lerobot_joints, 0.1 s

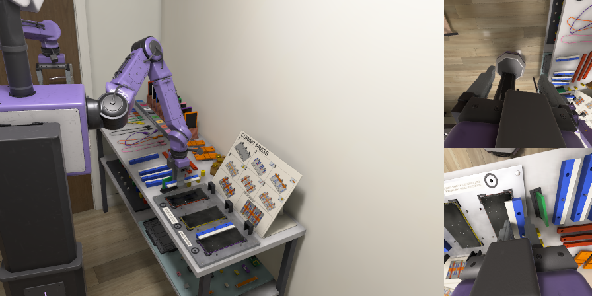R joints 127 25 -52 132 104 -32 117, 166 -495 66, -1 0 -100, 97 24 -1, 28. L joints 142 -13 38 68 12 -90 67, 515 -46 374, 0 0 -100, 0 -100 0, 94. Torso joints 830. Base. Camera -1060 -197 923, 82 -32 -48, -32 -94 9
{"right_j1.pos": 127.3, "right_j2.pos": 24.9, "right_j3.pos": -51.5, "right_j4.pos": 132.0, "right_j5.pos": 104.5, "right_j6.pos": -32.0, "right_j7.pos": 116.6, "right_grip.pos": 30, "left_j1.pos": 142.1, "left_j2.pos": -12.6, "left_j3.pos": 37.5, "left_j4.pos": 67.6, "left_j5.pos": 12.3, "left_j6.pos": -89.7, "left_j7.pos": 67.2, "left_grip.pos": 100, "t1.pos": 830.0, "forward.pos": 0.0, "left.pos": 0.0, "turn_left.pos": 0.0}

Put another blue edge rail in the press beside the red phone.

{"right_j1.pos": 125.5, "right_j2.pos": 26.9, "right_j3.pos": -49.8, "right_j4.pos": 131.0, "right_j5.pos": 108.5, "right_j6.pos": -31.3, "right_j7.pos": 112.4, "right_grip.pos": 1, "left_j1.pos": 142.3, "left_j2.pos": -12.4, "left_j3.pos": 37.5, "left_j4.pos": 67.8, "left_j5.pos": 12.2, "left_j6.pos": -89.6, "left_j7.pos": 67.2, "left_grip.pos": 100, "t1.pos": 830.1, "forward.pos": 0.1, "left.pos": 0.0, "turn_left.pos": 0.0}
